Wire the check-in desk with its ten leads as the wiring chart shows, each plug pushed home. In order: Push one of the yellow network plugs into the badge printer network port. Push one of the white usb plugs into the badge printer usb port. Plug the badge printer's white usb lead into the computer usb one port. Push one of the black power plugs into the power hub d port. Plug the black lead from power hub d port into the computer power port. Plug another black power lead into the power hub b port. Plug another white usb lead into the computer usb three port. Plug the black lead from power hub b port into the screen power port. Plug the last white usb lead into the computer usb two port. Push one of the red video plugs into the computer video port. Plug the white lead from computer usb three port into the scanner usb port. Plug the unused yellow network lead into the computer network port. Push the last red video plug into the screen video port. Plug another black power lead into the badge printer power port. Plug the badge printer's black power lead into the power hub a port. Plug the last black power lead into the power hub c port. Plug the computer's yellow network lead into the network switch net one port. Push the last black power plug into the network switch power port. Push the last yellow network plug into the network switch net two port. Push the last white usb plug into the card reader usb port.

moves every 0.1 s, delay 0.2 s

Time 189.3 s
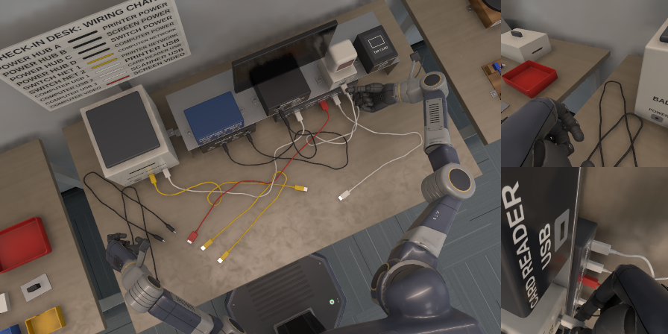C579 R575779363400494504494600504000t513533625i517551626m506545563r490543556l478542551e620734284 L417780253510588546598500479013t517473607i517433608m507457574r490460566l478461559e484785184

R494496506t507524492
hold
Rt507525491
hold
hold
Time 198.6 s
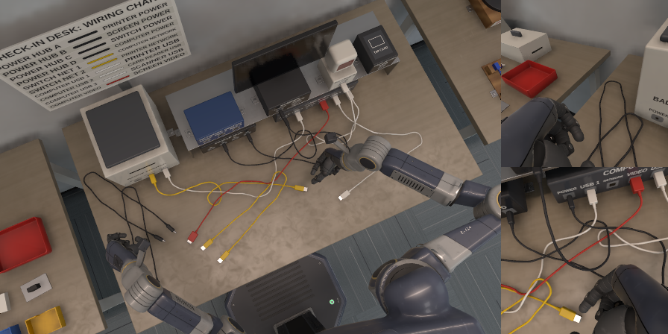C579 R543785294453570447502561579013t514527624i515567626m506544574r490540566l478539560e639716270 L417781253510588546598500479013t517473607i517433608m507457574r490460566l478461559e484785184

R457505462518478503500
R457506462517479504500
R457506462516479506500
R457507461516480507500
R457507461515481508500e460536514
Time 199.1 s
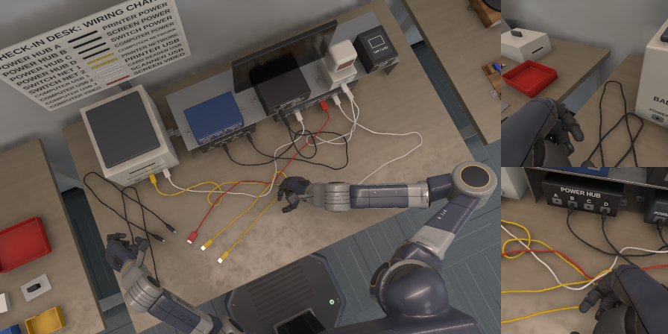C579 R520788274468584456462531587013t514527624i515567626m506544574r490540566l478539560e624725283 L417781253510588546598500479013t517473607i517433608m507457574r490460566l478461559e484785184

R456508460513482509500e456536510
R455512462511484508500e453538505
R456514465509486507500e454536499
R465513474506491505500e464527496
R478510484503496503500e477518495
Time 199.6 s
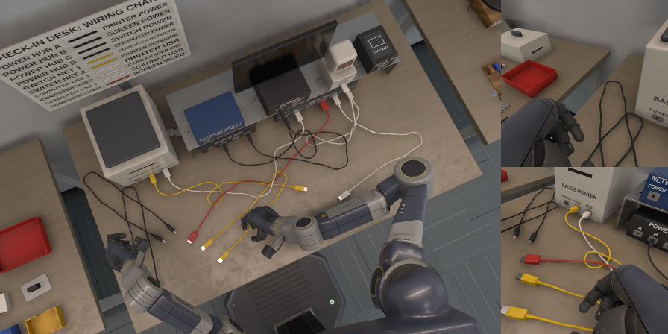C579 R495794253468588466433505574013t514527624i515567626m506544574r490540566l478539560e599746288 L416781253510588546598500479013t517473607i517433608m507457574r490460566l478461559e484785184

R490506493502499502500e490509497
Re498502499
hold
R501500501500500500500
R500500500
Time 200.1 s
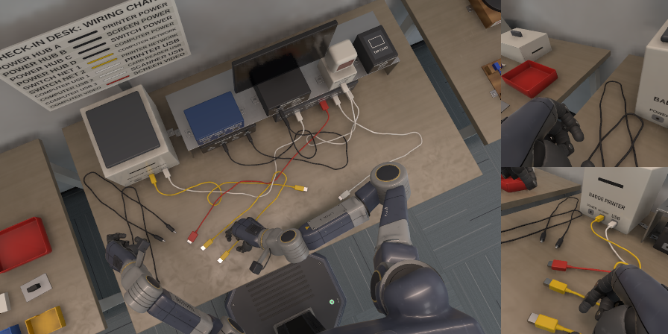C579 R489797248467589467430500571013t514527624i515567626m506544574r490540566l478539560e592750287 L416781253510588546598500479013t517473607i517433608m507457574r490460566l478461559e484784184

R499500499
R496501494500499500500
R492502489500498500500
R489504486500497501500
R489507485500496501500
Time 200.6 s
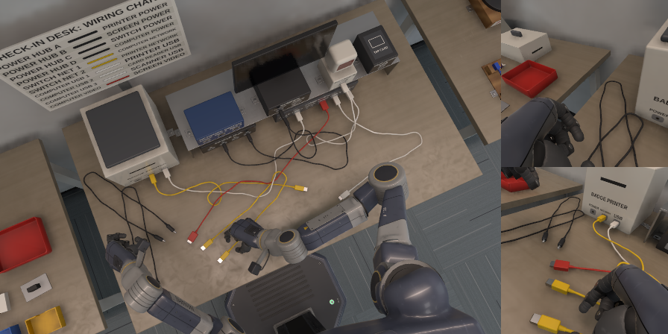C579 R487798246468589467429500570013t514527624i515567626m506544574r490540566l478539560e589752286 L416781253510588546598500479013t517473607i517433608m507457574r490460566l478461559e484784184

R492513489500497500500
R496516494
R499513497
R500508499
hold
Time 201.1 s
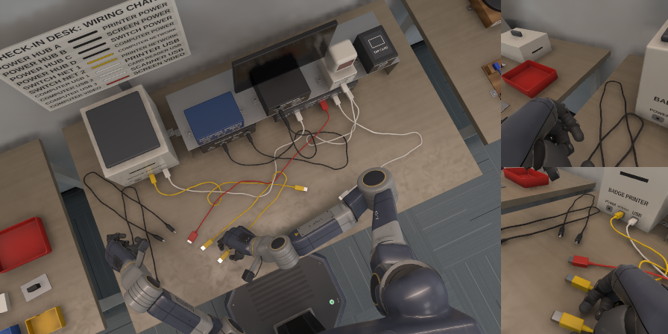C579 R483805241469588465426500567013t514527624i515567626m506544574r490540566l478539560e586756283 L416781253510588546598500479013t517473607i517433608m507457574r490460566l478461559e484784184

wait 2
Rt500504500i500495500
hold
Ri500494500
Rt500504500i501494500
Rt500504500i501494500
